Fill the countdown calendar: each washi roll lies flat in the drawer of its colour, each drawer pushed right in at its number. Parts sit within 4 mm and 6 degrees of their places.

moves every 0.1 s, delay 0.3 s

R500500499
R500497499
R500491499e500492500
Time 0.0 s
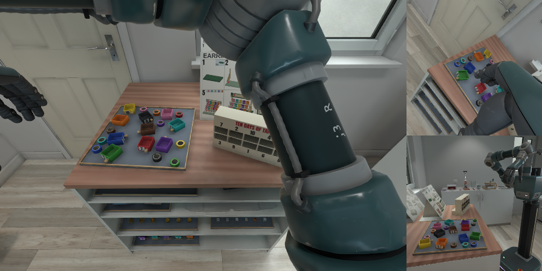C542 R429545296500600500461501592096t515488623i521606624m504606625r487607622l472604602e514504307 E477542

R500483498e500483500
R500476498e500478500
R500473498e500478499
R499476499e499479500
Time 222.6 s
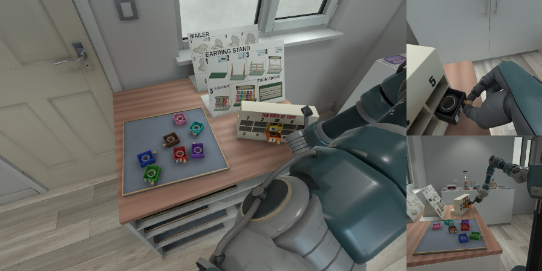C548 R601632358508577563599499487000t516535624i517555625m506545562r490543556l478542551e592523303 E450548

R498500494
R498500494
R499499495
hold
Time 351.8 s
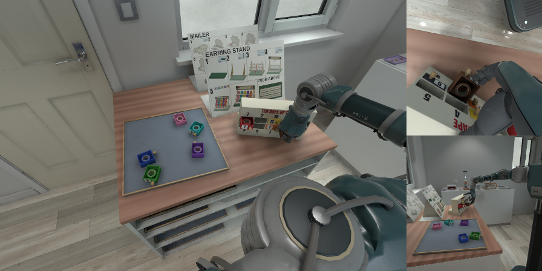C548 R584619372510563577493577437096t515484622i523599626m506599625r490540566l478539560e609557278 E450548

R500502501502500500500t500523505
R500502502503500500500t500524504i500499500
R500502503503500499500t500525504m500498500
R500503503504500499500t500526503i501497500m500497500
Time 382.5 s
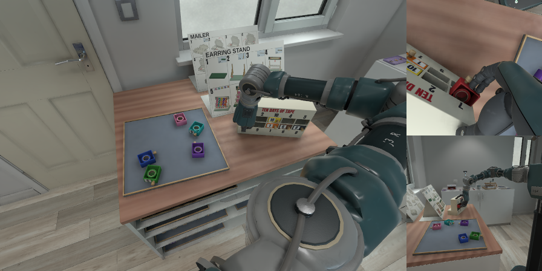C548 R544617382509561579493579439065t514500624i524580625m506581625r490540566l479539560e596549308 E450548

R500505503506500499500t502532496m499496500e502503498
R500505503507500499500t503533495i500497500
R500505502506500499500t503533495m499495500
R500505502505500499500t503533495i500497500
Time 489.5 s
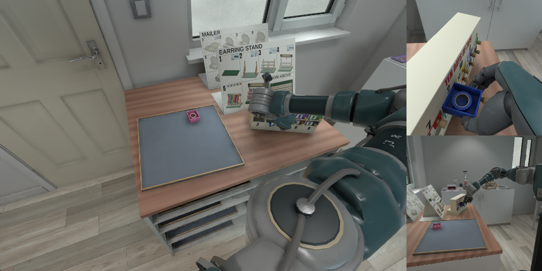C548 R575622380507587550599499488043t513519624i523576625m506577625r490543556l478542551e598550305 E450548

Rt501505500i500497500m500497500
Rt500499500i500501500m500501500
Rt500499500i500501500m500501500
Rt500499500i500502500m500502500
Rt500498500i500502500m500502500
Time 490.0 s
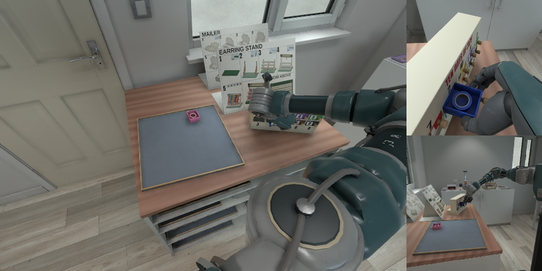C548 R575622380507587550599499488045t513518624i523577625m506578625r490543556l478542551e598550305 E450548

Rt501494500i500505500m500505500r500499501l500499501
Rt502494500m500505500r500497503l500500503
Rt502496500m500502500r500498506l500499504
Ri501500500l501498506
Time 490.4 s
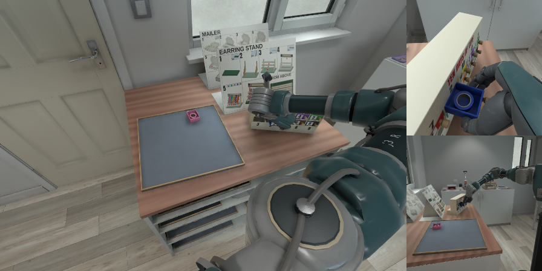C548 R575622381507587550599499488050t512516624i523580625m506581625r490543556l478542551e598550305 E450548

R499498498t501500500m500499500r500500503
R499493496r500500502l500500502
R499487494r500500502l500500502e504502494
R499481492500502501500r500500502e506503490
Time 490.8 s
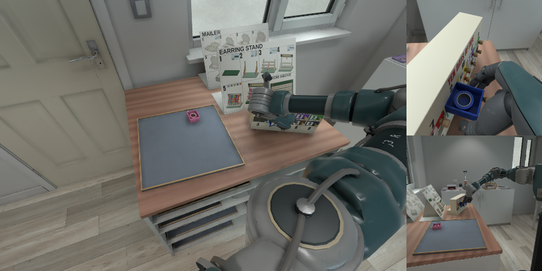C548 R574622381507586550599499488058t514511624i524583625m506584625r490540562l478540557e598550305 E450548

R499477491499505502500t500497500i500503500m500502500r500500502
R499480495497509503500t500496500i500504500m500504500r500500502l501499501
R499485500496513505500
R498489503496516507500
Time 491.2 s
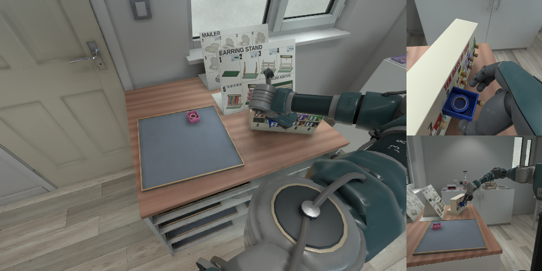C548 R574617378507587550599500486058t515511624i524583625m506583625r490540564l478540559e599551302 E450548

R498490503496517508500
R499490503496517508500
R499490502497516508500
R499490502498517508500
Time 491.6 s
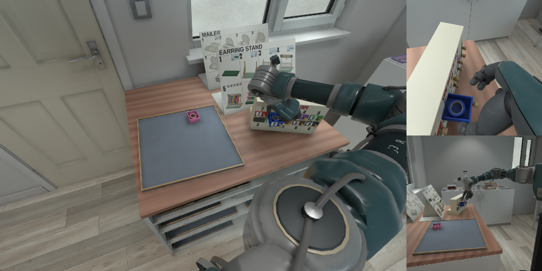C548 R574611378509590543594507467065t515507624i524587625m506587625r490540566l479539560e598552304 E450548

R499491503498517508500
R499491504499517508500
R499491504500516508500
R500492503500516508500
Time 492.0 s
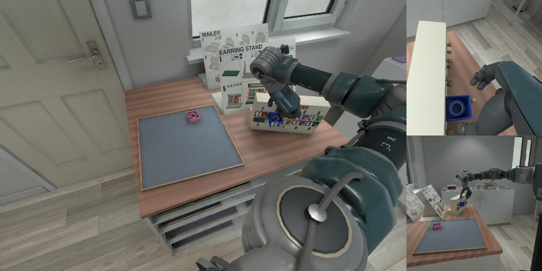C548 R574607379508592537582516444065t515507624i524587625m506587625r490540566l479539560e596553308 E450548

R500493504501517509500
R499495505501517509500
R499496505502517508500
R499499505503517508500
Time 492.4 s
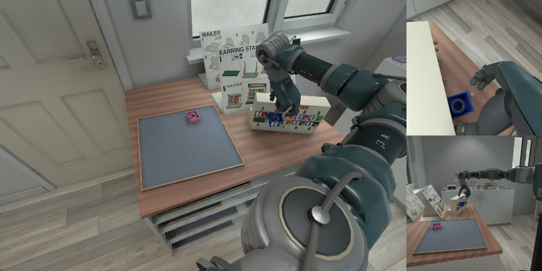C548 R574604381505594535563524426065t515507624i524587625m506587625r490540566l479539560e593554311 E450548

R499502505503517508500
R499504504503516507500
R499506504504516507500
R499506503505517507500
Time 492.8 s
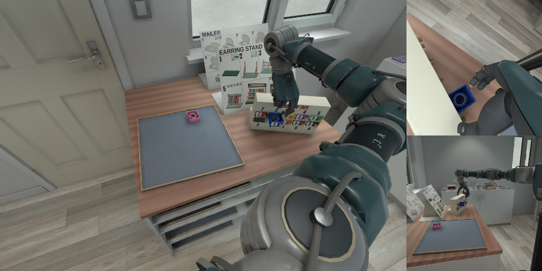C548 R573603384503593537539533414065t515507624i524587625m506587625r490540566l479539560e592554313 E450548

R500507502505517507500
R499507501505516506500
R499507500505516506500
R499505500505512504500
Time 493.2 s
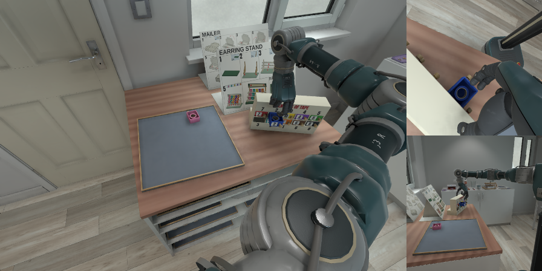C548 R573605386503591542514541410065t515507624i524587625m506587625r490540566l479539560e592555313 E450548

R499503500503508503500
Re500481499
Re500481500
Re500481500
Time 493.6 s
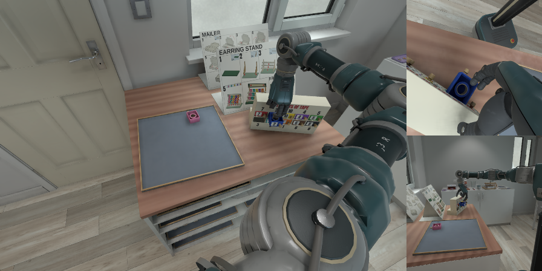C548 R573608387506588547493547412065t515507624i524587625m506587625r490540566l479539560e594555311 E450548

Re500481500
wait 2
R500502498
R500505497
R500506494501501500500
R499506491
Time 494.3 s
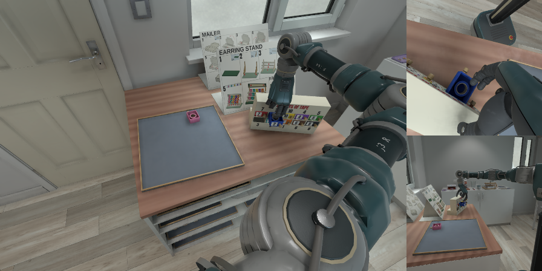C548 R573608387506588547491547412065t515507624i524587625m506587625r490540566l479539560e594555311 E450548

R499505489501500500500
R498505490
R499507490503500499500
R499509491506500499500
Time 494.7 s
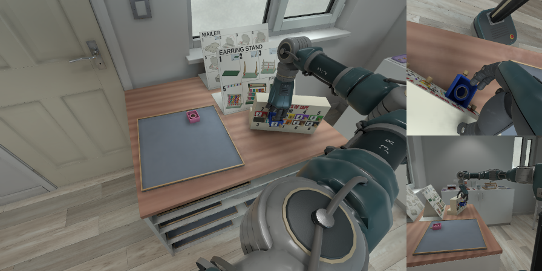C548 R573611385506588548490548413067t515505624i524587625m506587625r490540566l479539560e595555309 E450548

R499511491508500499500t500508501
R499513492509500499500t500511501
R500512493508500499500t500515501
R500510495506500499500t500519501
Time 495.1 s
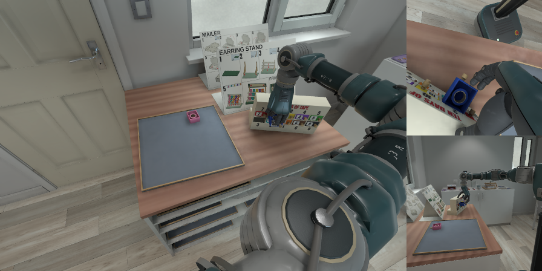C548 R572613382507584554491555417075t515497624i524587625m506587625r490540566l479539560e598556304 E450548

R500507499503500499500t500523501
R500505501t501525500
R501504502500500500500t501527500
R501504502501500499500t501529499
